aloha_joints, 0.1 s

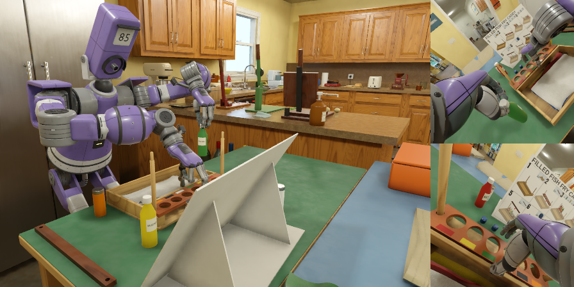R joints 119 25 -90 95 48 -77 74, 616 -27 65, 4 -1 -100, 100 0 4, 70, tips 15 4 124, 23 90 125, 6 89 125, -10 40 66. L joints 143 69 -86 129 83 -77 48, 465 197 210, -1 0 -100, -97 26 1, 12, tips 15 -33 124, 24 -61 125, 7 -60 125, -10 -43 56. Torso joints 323. Base. Camera 1182 -631 424, -60 76 -26, 78 62 1
[2.499, 1.197, -1.509, 2.247, 1.445, -1.348, 0.832, 0.13, 0.015, -0.033, 0.124, 0.024, -0.061, 0.125, 0.007, -0.060, 0.125, -0.010, -0.043, 0.056, 2.078, 0.443, -1.564, 1.663, 0.840, -1.345, 1.300, 0.73, 0.015, 0.004, 0.124, 0.023, 0.090, 0.125, 0.006, 0.089, 0.125, -0.010, 0.040, 0.066, 0.323, 0.000, 0.000, 0.000]

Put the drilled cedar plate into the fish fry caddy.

[2.500, 1.197, -1.509, 2.246, 1.446, -1.349, 0.833, 0.00, 0.018, -0.055, 0.116, 0.022, -0.048, 0.121, 0.007, -0.052, 0.122, -0.010, -0.043, 0.056, 2.087, 0.446, -1.556, 1.664, 0.854, -1.353, 1.291, 0.72, 0.015, 0.005, 0.124, 0.023, 0.090, 0.125, 0.006, 0.090, 0.125, -0.010, 0.040, 0.066, 0.323, 0.000, 0.000, 0.000]
